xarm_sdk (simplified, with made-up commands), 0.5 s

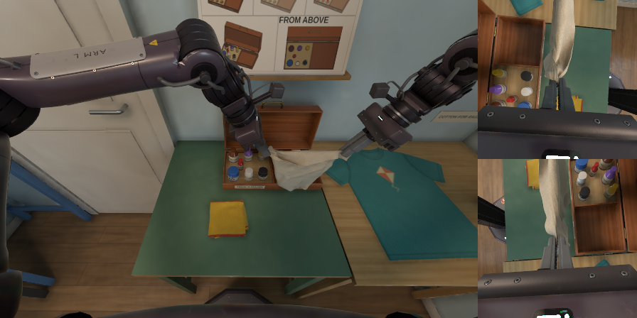R 469 -288 1091, 0 49 -87, 100 0 -1, 3. L 469 -72 1092, 0 -49 -87, -100 0 0, 3. Base. Head 0 48. Camera 135 -2 1434, 67 0 -75, 0 -100 0
right.set_servo_cartesian([468.7, -288.1, 1091.0, -179.6, -29.1, 89.6])
right.set_gripper_position(19)
left.set_servo_cartesian([468.8, -72.1, 1091.7, -179.9, -29.0, -90.3])
left.set_gripper_position(20)
base.move(0.0, 0.0, 0.0)
head.move(0.0, 48.0)

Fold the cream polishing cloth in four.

right.set_servo_cartesian([474.7, -289.5, 1100.0, -179.9, -30.1, 89.7])
right.set_gripper_position(39)
left.set_servo_cartesian([475.2, -70.9, 1100.9, -179.9, -30.0, -90.2])
left.set_gripper_position(3)
base.move(-0.1, -0.1, 0.0)
